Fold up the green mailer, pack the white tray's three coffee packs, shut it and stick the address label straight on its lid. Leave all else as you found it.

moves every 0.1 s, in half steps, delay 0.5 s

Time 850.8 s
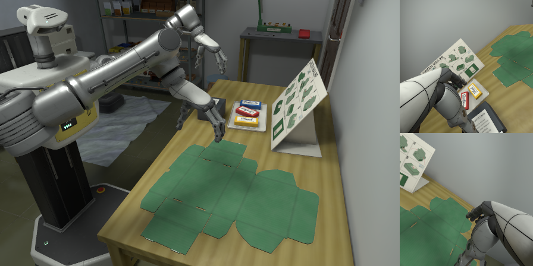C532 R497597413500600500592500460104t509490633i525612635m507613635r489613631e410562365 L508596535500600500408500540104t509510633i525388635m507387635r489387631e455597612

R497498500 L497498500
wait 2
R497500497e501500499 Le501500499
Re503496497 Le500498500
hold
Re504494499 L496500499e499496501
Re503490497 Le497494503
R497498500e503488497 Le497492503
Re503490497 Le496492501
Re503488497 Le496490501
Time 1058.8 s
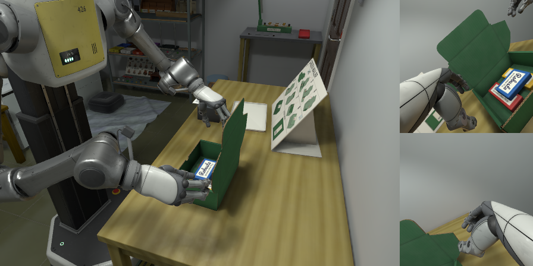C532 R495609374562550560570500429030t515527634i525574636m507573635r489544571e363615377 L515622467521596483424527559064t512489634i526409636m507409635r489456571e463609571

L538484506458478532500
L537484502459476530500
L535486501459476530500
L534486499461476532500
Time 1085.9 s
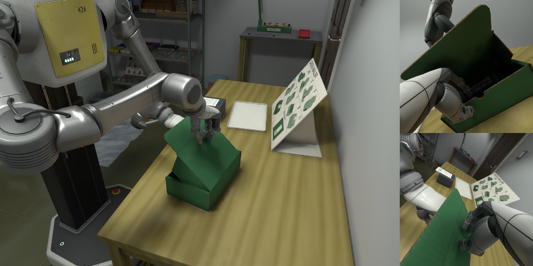C532 R500616430500600500562500578022t515532634i526569635m507569635r489544571e416566355 L491640445543588480421547538022t515471634i526432636m507432636r489455567e450621553

R493508504 L496500501490502485500
R496504501 Lt501496499
Ri501500501 L500498500499500499500
hold
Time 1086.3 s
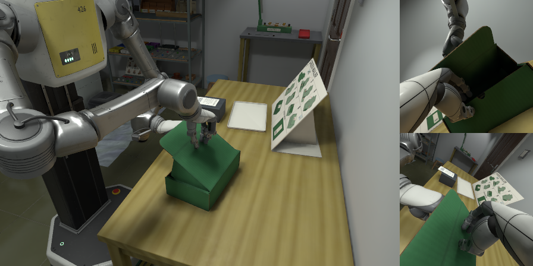C532 R497621431500600500562500578022t515532634i525570635m507569635r489544571e414569355 L490639446568566468440575529022t515470635i526432636m507431635r489457571e447622557

Lt501496499
R496502501 L496498501t501495499
R490510504500502500500i501501500 L479500513500500497500
R485520507 L458502526500502497500e489498523
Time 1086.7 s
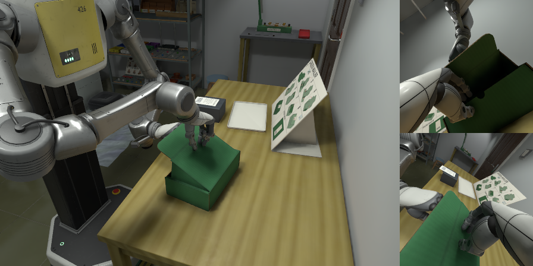C532 R496622432500600500562500578022t515532634i525569635m507569635r489544571e414570355 L489639446573558464448582525021t515469634i526432636m507431635r489457571e447622557

R482528507 L443504536500502503500t500501500
R485532507 L434502539504500510500t499503501
R487534507i500502500 L431492539512502520500m500497501
R489536506497500500500 L438484535515504528500e464498537
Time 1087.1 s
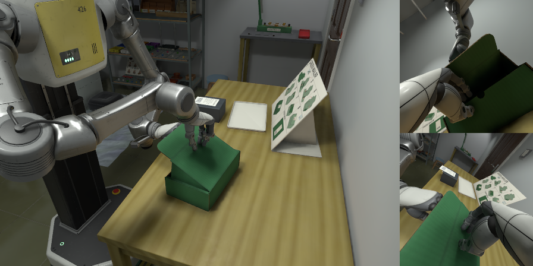C532 R495623432500600500563500578021t515532634i526569636m507569635r489544571e413571355 L487639447574557464449582525017t516465634i526432636m507432635r489457571e446622558

R490538504i500504501 L461474523515504531500e479498522
R492534503 L482466510517504531500e489502503
R494522500 L490462504517504531500m501496501e494506492
L493466504516504529500m500500499e500508480
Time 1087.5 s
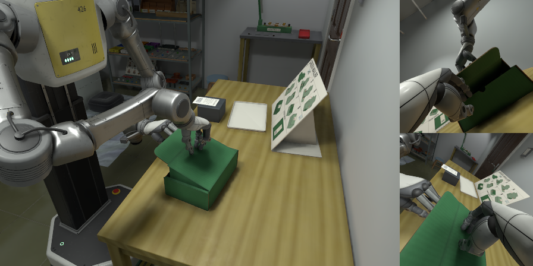C532 R493629434500600501563499578021t515532634i526568635m507569635r489544571e411575356 L474640455568564465443577529018t516467634i526432636m507433635r489457571e438622567

L511474491517502528500e515510462
R499498501 L531484480517500528500m500501500e532510442
L541490472516500529500e541506431
L539490474516500527500
